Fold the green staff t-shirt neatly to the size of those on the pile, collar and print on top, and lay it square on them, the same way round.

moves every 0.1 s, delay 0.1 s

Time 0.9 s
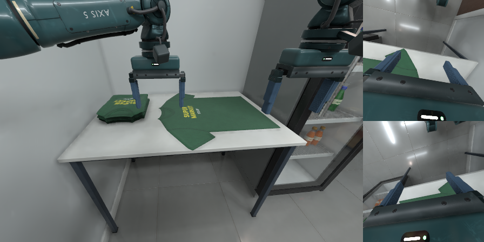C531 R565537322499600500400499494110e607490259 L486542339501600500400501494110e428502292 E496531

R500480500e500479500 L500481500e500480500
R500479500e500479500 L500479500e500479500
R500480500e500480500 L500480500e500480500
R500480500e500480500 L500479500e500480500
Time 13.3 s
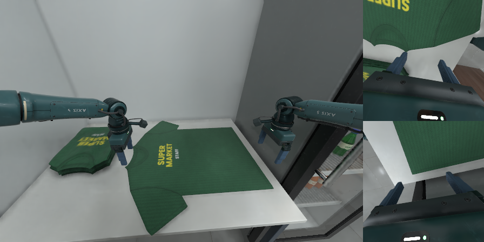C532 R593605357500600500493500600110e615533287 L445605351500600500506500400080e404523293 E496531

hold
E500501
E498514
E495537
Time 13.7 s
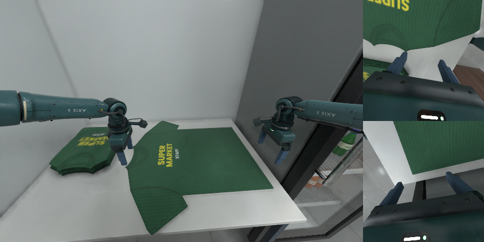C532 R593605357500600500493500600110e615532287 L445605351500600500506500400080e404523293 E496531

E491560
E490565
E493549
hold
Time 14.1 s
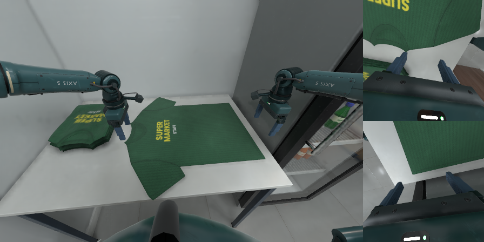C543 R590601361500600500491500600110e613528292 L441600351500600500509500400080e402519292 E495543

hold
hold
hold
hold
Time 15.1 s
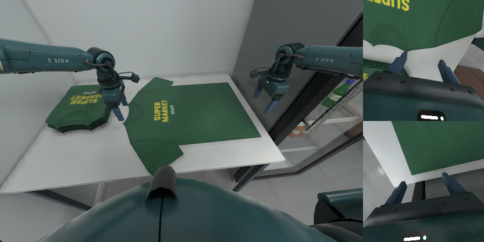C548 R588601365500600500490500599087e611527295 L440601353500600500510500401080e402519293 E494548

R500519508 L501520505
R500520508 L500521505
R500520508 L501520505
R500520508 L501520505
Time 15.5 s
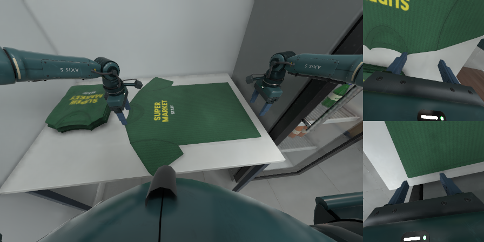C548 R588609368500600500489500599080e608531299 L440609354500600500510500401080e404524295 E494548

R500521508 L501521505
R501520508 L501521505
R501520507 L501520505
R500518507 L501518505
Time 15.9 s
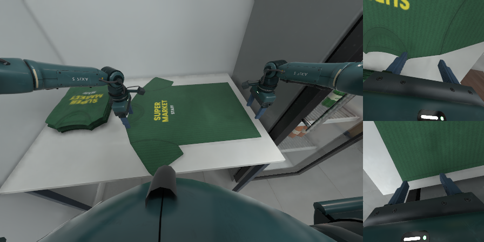C548 R588618371500600500490500599080e604536303 L441618357500600500510500401080e407530298 E494548

R500516506 L501516504
R500512505 L501512503500500500500
R500508503 L500507502
R500504502 L500503501
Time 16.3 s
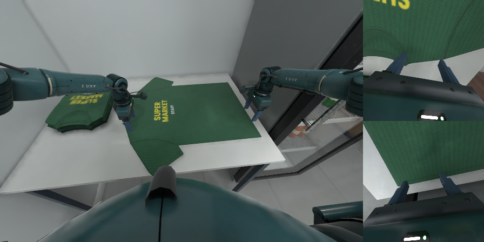C548 R589625374500600500490500599080e600541305 L441625358500600500510500401080e410535299 E494548

hold
hold
L500500500
R500501500 L500502500
R500508500 L501508499
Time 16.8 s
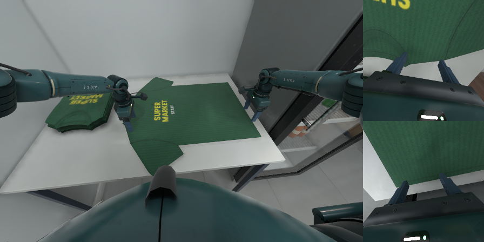C548 R589626374500600500489500599080e599542306 L441626359500600500510500401080e410535299 E494548

R500515500 L501515498
R501518501500499500500 L501518498500499500500e501515500
R500517501 L501517498
R500514500 L500514499
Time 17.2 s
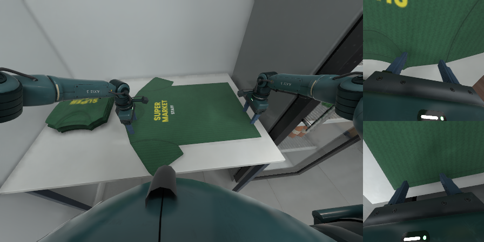C548 R589632374500600500489500599080e598545306 L442632358500600500511500401080e410539300 E494548

R500511500 L501511499
R500509501 L501509499
R500508501 L500508500
R500507500 L499507500
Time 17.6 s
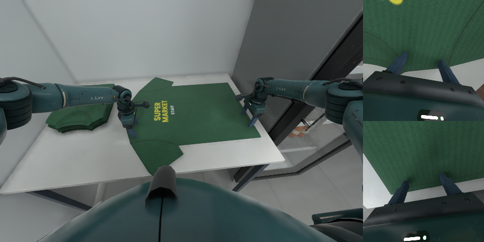C548 R589637374500600500489500599080e595549307 L442637357500600500511500401080e411543300 E494548

R500505500 L500505500
R500504500 L500504500
L500503500
R500504500
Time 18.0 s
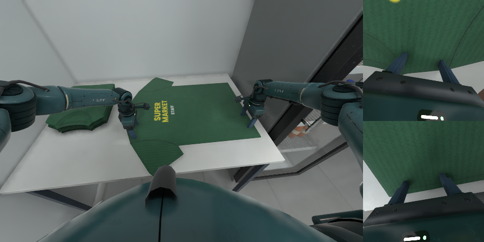C548 R589639375500600500489500599080e595550308 L442639358500600500511500401080e412545300 E494548

L500503500
hold
hold
R500504500500500500492 L500503500499500500492
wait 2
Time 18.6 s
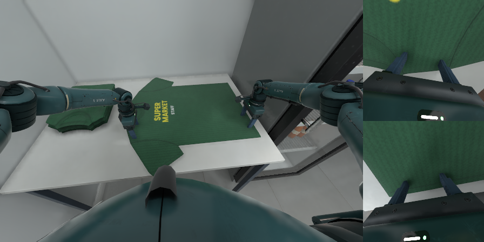C548 R589639375500600500489500599075e594551308 L442639358500600500511500401080e412545300 E494548

hold
R500504499500500500493 L500503499500500501493
hold
hold
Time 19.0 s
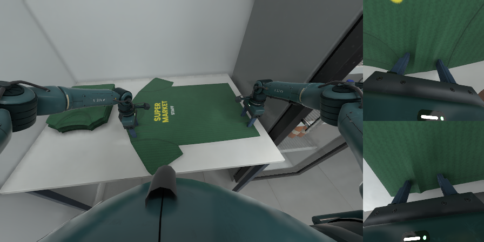C548 R589639375500600500489500599066e595550308 L442639358500600500511500401066e412545300 E494548

hold
R501504500499500500493 L500503500499500500493
hold
hold
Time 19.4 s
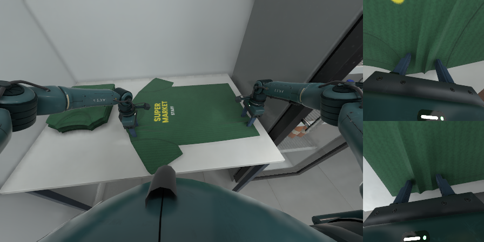C548 R589639375500600500489500599059e594551308 L442639358500600500511500401060e412545301 E494548

hold
R500504499500500499493 L500503499500500500493
hold
hold
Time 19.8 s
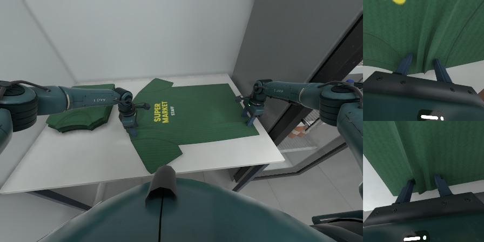C548 R589639375500600500489500599053e594551308 L442639358500600500511500401053e412545300 E494548

hold
R501504499500499500493 L500503500499500500493
hold
R501504499499500500500
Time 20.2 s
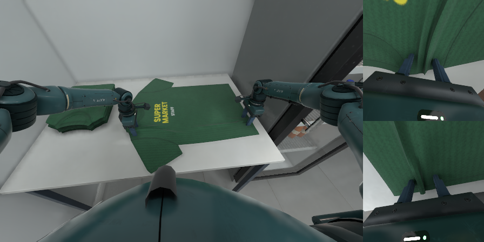C548 R589639375500600500488500599046e595550308 L442639358500600500511500401046e412545300 E494548

hold
R501504500500500500493 L499503499500500500493
hold
hold
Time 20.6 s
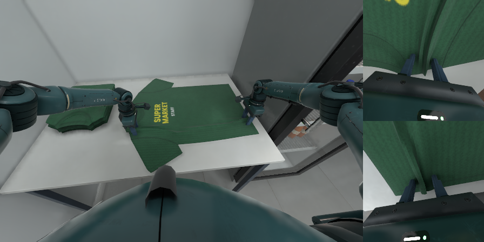C548 R589639375500600500489500599040e594551308 L442639358500600500511500401040e412545300 E494548

hold
R501504499499500500492 L500503500499500501493
hold
R500504499
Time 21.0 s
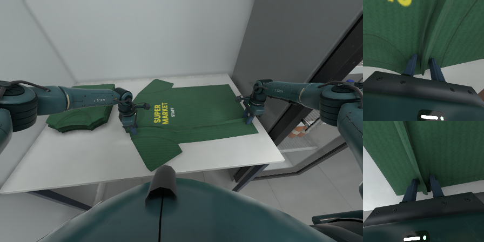C548 R589639375499600500489500599032e594551308 L442639358500600500511500401033e412545300 E494548

L500503499
R500504499500500499493 L500503499500500500492
hold
hold
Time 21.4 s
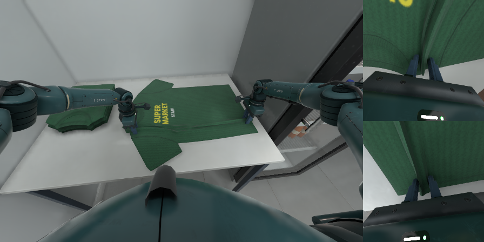C548 R589639375500600500489500599026e594551308 L442639358500600500511500401026e412545300 E494548

hold
R501504499499500500493 L499503500499500500493
hold
hold
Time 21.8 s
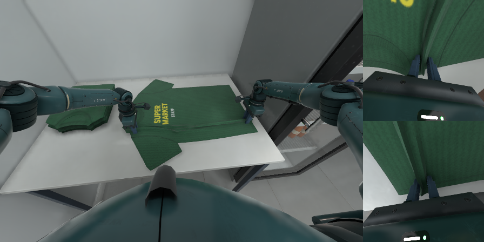C548 R589639375500600500489500599020e594551308 L442639358500600500511500401020e412545300 E494548

hold
R500504499500500500492 L499503499500499500493
hold
hold
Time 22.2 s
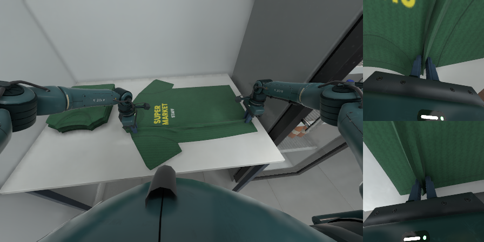C548 R589639375500600500489500599013e594551308 L442639358500600500512500401013e412545300 E494548

hold
R501504499499500500493 L499503500499500501493
R501504499499500500493 L499503500499500501493
hold
L500503499500500500500
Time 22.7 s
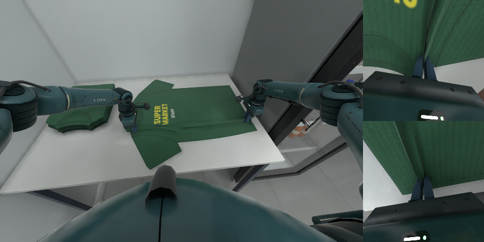C548 R589639375500600500489500599005e594551308 L442639358500600500512500401006e413545300 E494548

hold
R500504499500499500490
hold
hold
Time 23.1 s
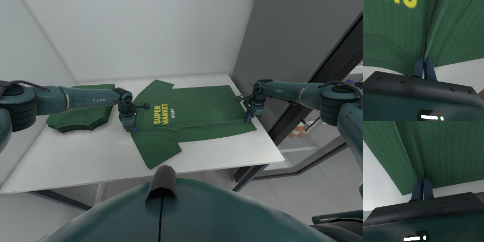C548 R589639375500600500489500599004e594551308 L442639358500600500512500401006e412545300 E494548

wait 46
R501502499 L499501500
R501500499 L499500500
R501497500 L499497500
R502494500 L499493499500500500490
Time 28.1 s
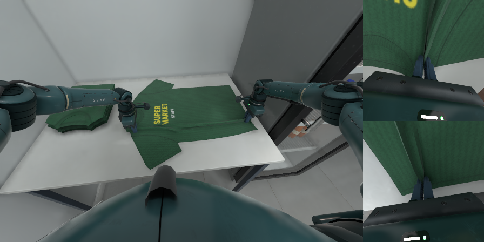C548 R589639374499600500488500599004e595550307 L442639357500600500512500401006e412545300 E494548

R502490500 L499489500
R501488499 L499487500
R500486500 L500486500
R500485501501500500500 L500486500501500500500
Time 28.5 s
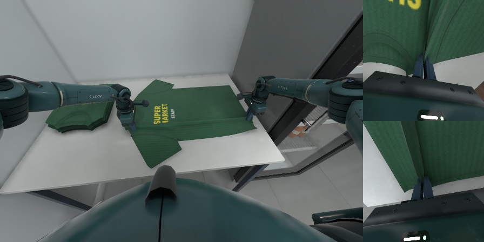C548 R589634374500600500488500599004e597548307 L442634357500600500512500401005e410542300 E494548

R500484501502500500500 L499484501
R500483501502500500500 L499483501502500500500
R500483502502500500500 L500483502502500501500
R500482503503500500500 L499482503502500501500
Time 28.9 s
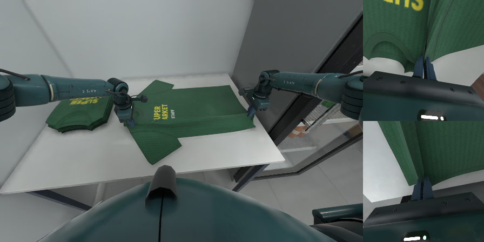C548 R589627375500600503488497599004e600543305 L441627358500600503512503401005e408537299 E494548

R500481504503500500500e505486498 L499481504503500500500
R500480504502500501500 L499480504503500500500
R499479505502500501500 L499480505502500500500
R500479505503500500500 L499479505502500501500
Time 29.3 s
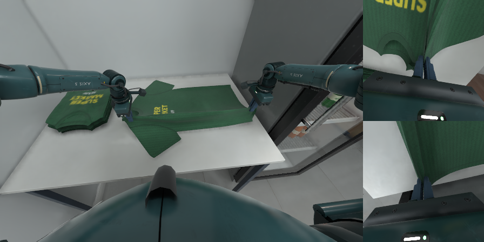C548 R589619377499600507488493599004e602538304 L441619360499600507512507401005e406532297 E494548

R500478506503500500500 L499477506503500501500
R500477507503500500500 L499476506503500500500
R500476507503500500500 L499476507503500500500e500486498
R499475507502500500500 L499476507
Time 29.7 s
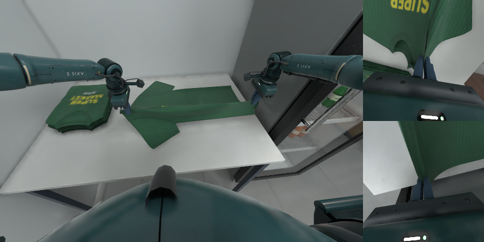C548 R589609380499599511488489599004e604534303 L441609362499599511512511401005e405527296 E494548

R499473508502500500500 L499474508502500501500
R499473509503500500500 L498473509503500501500
R499473509503500500500 L498472509503500500500
R500472509503500501500 L499471509503500500500
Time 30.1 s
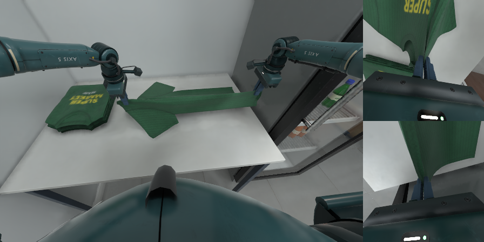C548 R588597383499599515488485598004e604529302 L440597366498599515511515402005e405521295 E494548

R499471510503500501500 L499471509503500501500
R499470510503500500500 L499470510503500501500
R499472510 L499472510502500500500
R499475509502500500500 L499476508502500500500
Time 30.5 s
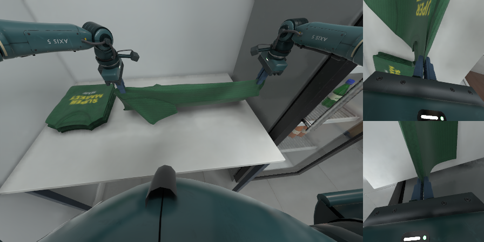C548 R588585387498598518488481598004e602525303 L440584370498598519511519402005e406517294 E494548

R500481507 L499482506
R501487504502500500500 L500486505
R500493502 L500493503501500500500
hold
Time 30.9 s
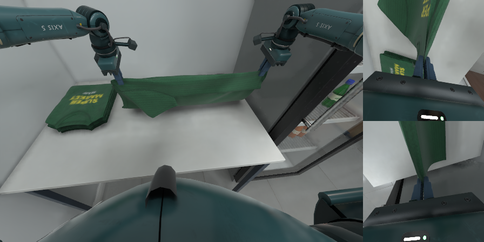C548 R588577390497598521488479597004e600523304 L440577373498598520511520403005e407514294 E494548

hold
hold
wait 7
R500501499 L500501499
R500503498e502497497 L500503497
